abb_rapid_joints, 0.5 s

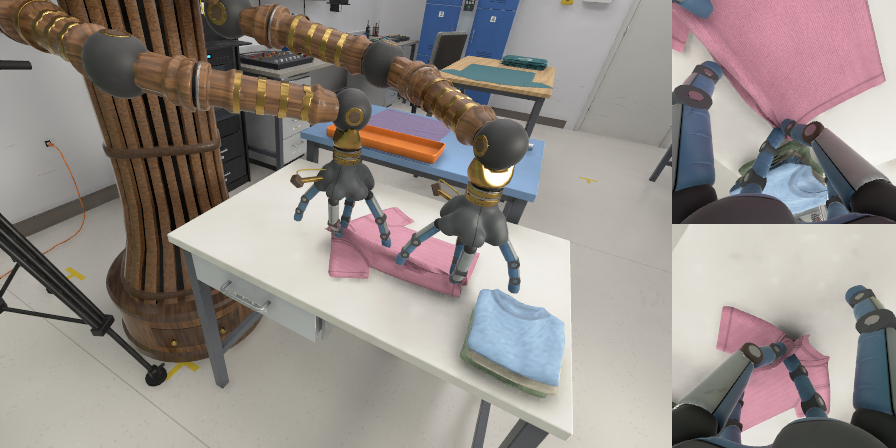R joints -28 82 -94 49 87 -82 -57, 585 399 754, 0 0 -100, -71 71 0, 0, tips 0 -9 180, 115 0 177, 0 11 179, -115 0 177. L joints 52 81 -90 57 82 -84 -34, 801 573 754, 0 0 -100, -78 63 0, 0, tips 0 7 180, 115 0 177, 0 -11 180, -115 0 177. Torso joints 183. Base. Camera 1195 116 1231, -75 33 -57, 36 93 6
T_ROB_R: MoveAbsJ [-28.2,82.4,-93.8,48.9,86.5,-81.9,-57.4], vmax, fine, tool0;
T_ROB_R: g_MoveTo 0.0;
T_ROB_R: Set_thumb [0.0,-9.0,179.7];
T_ROB_R: Set_index [115.3,0.1,177.0];
T_ROB_R: Set_middle [-0.1,10.5,179.3];
T_ROB_R: Set_ring [-115.3,-0.3,177.1];
T_ROB_L: MoveAbsJ [52.3,80.6,-90.3,57.1,81.8,-84.3,-34.0], vmax, fine, tool0;
T_ROB_L: g_MoveTo 0.0;
T_ROB_L: Set_thumb [0.0,7.1,180.2];
T_ROB_L: Set_index [115.5,0.1,176.9];
T_ROB_L: Set_middle [0.4,-11.4,179.5];
T_ROB_L: Set_ring [-115.1,0.0,176.8];
Set_torso [183.4];
Set_base [0.0,0.0,0.0];

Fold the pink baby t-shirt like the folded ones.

T_ROB_R: MoveAbsJ [-28.2,82.7,-93.6,49.0,86.6,-82.3,-57.3], vmax, fine, tool0;
T_ROB_R: Set_thumb [0.0,19.7,159.8];
T_ROB_R: Set_index [115.1,0.1,177.1];
T_ROB_R: Set_middle [-0.1,-27.9,149.6];
T_ROB_R: Set_ring [-115.1,-0.3,177.2];
T_ROB_L: MoveAbsJ [52.5,80.8,-90.1,57.3,81.9,-84.6,-33.9], vmax, fine, tool0;
T_ROB_L: Set_thumb [0.0,-22.6,159.1];
T_ROB_L: Set_index [115.1,0.2,177.1];
T_ROB_L: Set_middle [-0.5,27.8,149.7];
T_ROB_L: Set_ring [-115.2,0.0,176.7];
Set_base [0.1,0.0,0.0];
